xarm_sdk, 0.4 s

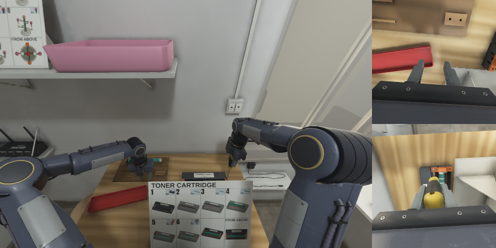R 494 -235 215, 0 0 -100, -100 -5 0, 32. L 464 212 128, 0 0 -100, 1 -100 0, 42. Base. Camera 61 0 765, 81 0 -59, 0 -100 0
right.set_servo_cartesian([493.9, -235.4, 214.9, 179.9, -0.1, -87.2])
right.set_gripper_position(249)
left.set_servo_cartesian([463.6, 212.4, 127.8, 179.9, -0.1, 0.4])
left.set_gripper_position(322)
base.move(0.0, 0.0, 0.0)

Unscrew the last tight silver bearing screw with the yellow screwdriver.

right.set_servo_cartesian([494.3, -236.1, 213.5, 179.7, -0.1, -126.7])
right.set_gripper_position(0)
left.set_servo_cartesian([463.7, 212.3, 127.7, 179.8, -0.1, 0.4])
